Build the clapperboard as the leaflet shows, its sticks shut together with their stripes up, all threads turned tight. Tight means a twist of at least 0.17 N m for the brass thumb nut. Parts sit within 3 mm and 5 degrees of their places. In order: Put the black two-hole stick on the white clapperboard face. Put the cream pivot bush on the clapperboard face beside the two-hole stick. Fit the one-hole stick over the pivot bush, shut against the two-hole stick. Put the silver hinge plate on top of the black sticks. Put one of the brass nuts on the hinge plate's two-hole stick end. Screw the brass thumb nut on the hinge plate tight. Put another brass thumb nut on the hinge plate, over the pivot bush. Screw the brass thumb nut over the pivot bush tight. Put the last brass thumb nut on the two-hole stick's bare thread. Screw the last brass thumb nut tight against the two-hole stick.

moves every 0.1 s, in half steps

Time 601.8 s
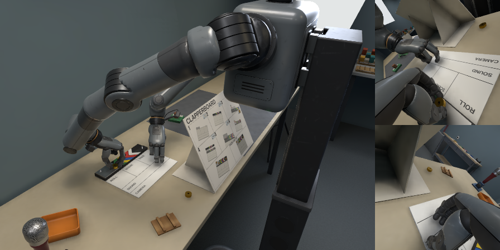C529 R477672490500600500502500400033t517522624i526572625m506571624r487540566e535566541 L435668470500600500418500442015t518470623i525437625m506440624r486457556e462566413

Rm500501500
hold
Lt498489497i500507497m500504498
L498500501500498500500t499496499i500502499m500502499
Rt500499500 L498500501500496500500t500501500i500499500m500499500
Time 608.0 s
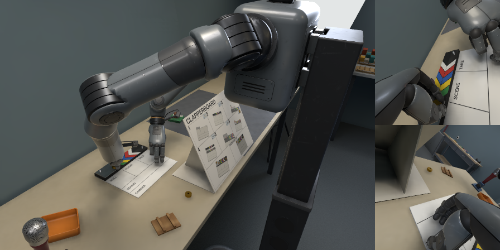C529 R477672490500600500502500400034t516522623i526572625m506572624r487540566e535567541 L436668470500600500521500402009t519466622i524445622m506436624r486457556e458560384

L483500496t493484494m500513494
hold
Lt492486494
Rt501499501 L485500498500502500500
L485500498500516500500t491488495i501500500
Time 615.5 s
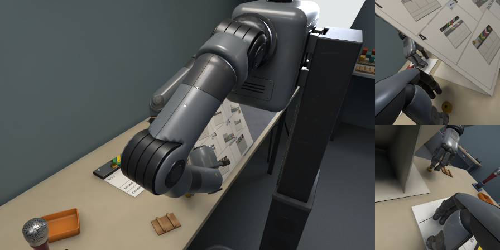C529 R477672490500600500502500400034t517522624i526572625m506572624r487540566e534566541 L507666438499600500547501412039t517481624i526426624m506425624r487460567e489571346

L501518502
L501520502
L501520502
L499516503
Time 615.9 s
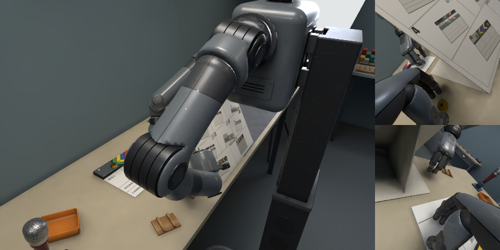C529 R477672490500600500502500400034t517522624i526572625m506572624r487540566e534566541 L507670438500600500547500412039t517481624i526426624m506425624r487460567e490573347

L498514501e495506508
L500512500
L498510501
L498508501
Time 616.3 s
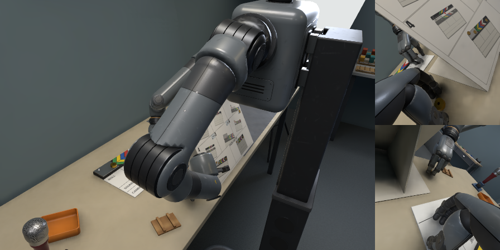C529 R477672490500600500502500400034t517522624i526572625m506572624r487540566e534566541 L507673438500600500547500412039t517481624i526426624m506425624r487460567e489574348

hold
hold
Lt500497500i500502500m500503500
Lt500494500i500504500m500505500
hold
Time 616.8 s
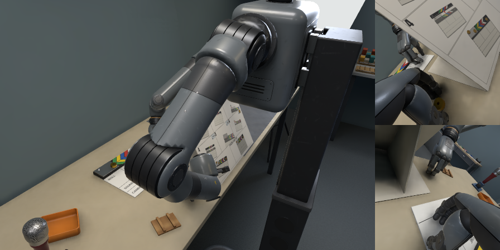C529 R477672490500600500502500400034t517522624i526572625m506572624r487540566e534566541 L507673438500600500547500412035t517479624i526427624m506428624r487460567e489575348

Lt500495500i500504500m500505500
Lt500495500i500504500m500505500
Lt500495500i500504500m500505500
Lt500495500i500504500m500505500
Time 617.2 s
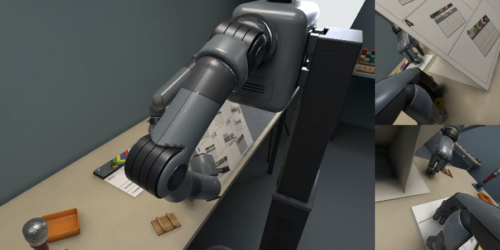C529 R477672490500600500502500400034t517522624i526572625m506572624r487540566e534566541 L508673438500600500547500412025t517474624i525432624m506434624r487460567e489575348

Lt500495500i500504500m500505500
Rt501499500 Lt500494500i500504500m500505500
Lt500499499i500504500m500500499
Lt500499499i500504500m500499499
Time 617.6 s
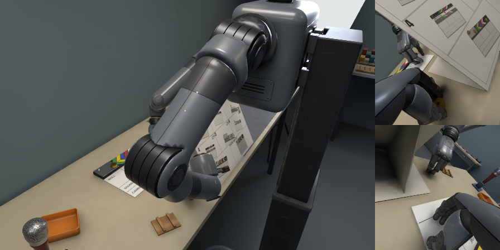C529 R477672490500600500502500400034t517521623i526572625m506572624r487540566e535566541 L508673438500600500547500412019t517472624i525436625m506437625r487460567e489575348

Rt501500500 Lt500496499i500501500m500501499
Lt501490498i500501499m500505499r500500499
Lt502484496i500504498m500507498r500500497
Lt502481495i499507498m500509498
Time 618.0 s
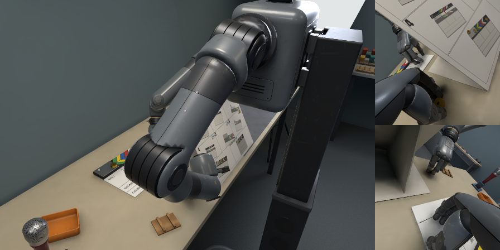C529 R477672490500600500502500400034t517521623i526572625m506572624r487540566e535567541 L507673438500600500547500412017t517470624i525437624m506437624r487460566e489575348

L498500501m500509497r500500497
L499496503r500500497
L499490503t501484495r500500497
L498482501r500500497
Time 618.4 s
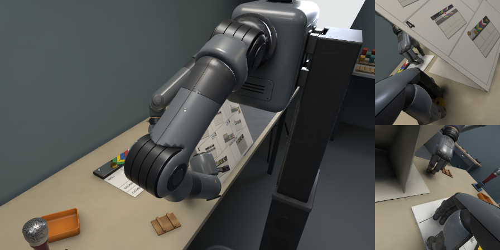C529 R477672490500600500502500400034t517521623i526572625m506572624r487540566e535567541 L508672438500600500547500412016t517469624i525437625m506437625r487460562e489574348

L496474500
Rt501501501 L490464504m500510496r500499497
L481450507500496500500
L471434511500492500500
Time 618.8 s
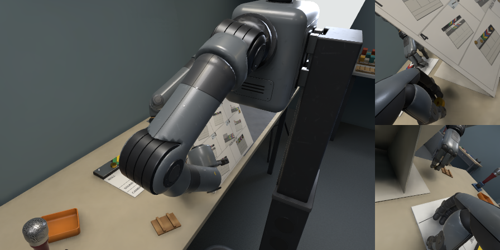C529 R477672490500600500502500400034t517522624i526572625m506572624r487540566e535567541 L505664439500600500548500412016t517469624i525437625m506437625r487459558e487570346

L462418515500488500500r500499498e475456490
L453408515500488500500e470448493
L450408518499488498500
L447414517499486498500
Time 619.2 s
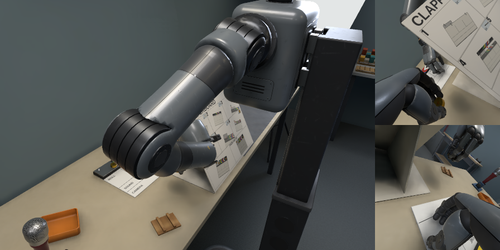C529 R477672490500600501502501400034t517522624i526572625m506572624r487540566e534566541 L496645442500600500556500417016t517469624i525437625m506437625r487458557e482559344

L437430521498482501500
Rt501500500 L424450526499478503500
L410474530500476500500e472488523
L402490531500474500500e470496528
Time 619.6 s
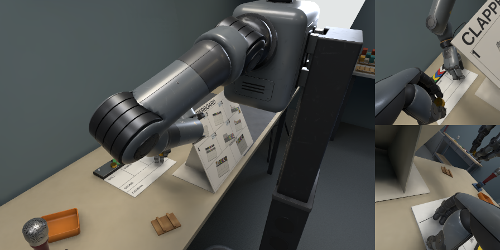C529 R477672490500600501502501400034t517522624i526572625m506572624r487540566e534566541 L481634447500600500568499427016t517469624i525437625m506437625r486458557e477554346

L395498533500472500500e473506531
Rt501500500 L394502534498472501500e471512537
L395502533499472503500e472512539
L395502533501472502500e474514542
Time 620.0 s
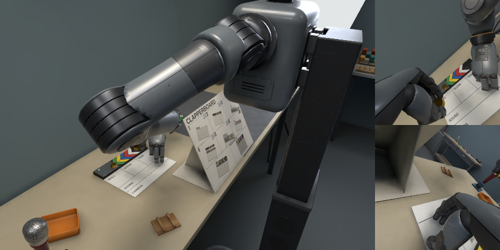C529 R477672490500600500502500400034t517522623i526572625m506572624r487540566e535566541 L458633454501600499582499442016t517469624i525437625m506437625r487458557e471555354

Rt501500500 L397504532501472502500e477516543
L400510532501472502500e478520547
L411530528498476501500
L421550524498478501500
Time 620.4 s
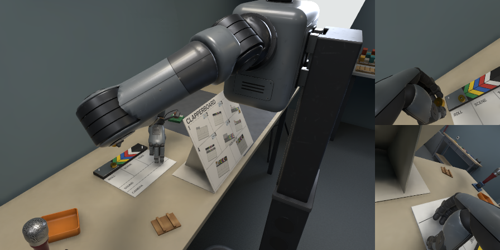C529 R477672490500600500502500400034t517522623i526572625m506572624r487540566e535566541 L437636460501600499592499460016t517469624i525437625m506437625r487458557e466560364

L433570521501482502500
L442584517501484502500t502485496m500511495r500499500
Ri500499500 L452586514499486503500e504544552
L458578512499490503500
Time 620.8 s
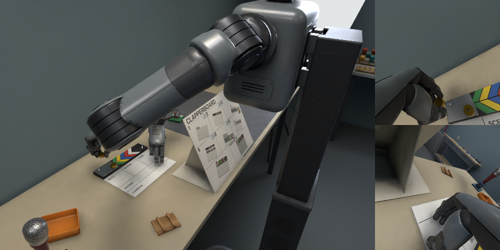C529 R477672490500600500502500400034t517521623i526572625m506572624r487540566e535567541 L424653464501600499596499472016t517470624i525438624m506437625r486457556e466570375

Rt500500501 L470562509501494502500
L483546506500496500500
L492530503500498500500
L497518499
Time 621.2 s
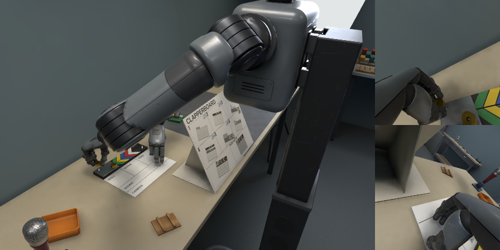C529 R477672490500600501502501400033t517522624i526571625m506572624r487540566e535566541 L420663466501600499597499476016t517470624i525438624m506438624r486457556e468575381

Ri500501500 L500512500
hold
L498504501
Rt501499500
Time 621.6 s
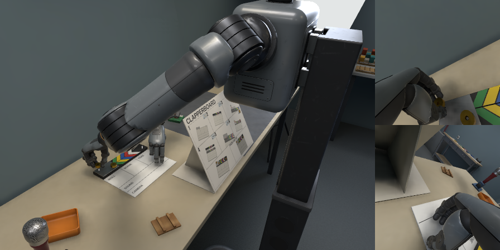C529 R477672490500600501502501400033t517522624i526572625m506572624r487540566e534566541 L420664465500600500597500476016t517470624i525438624m506438624r486457556e468576382

hold
hold
L500502500
L502502499
L502504499501500502500
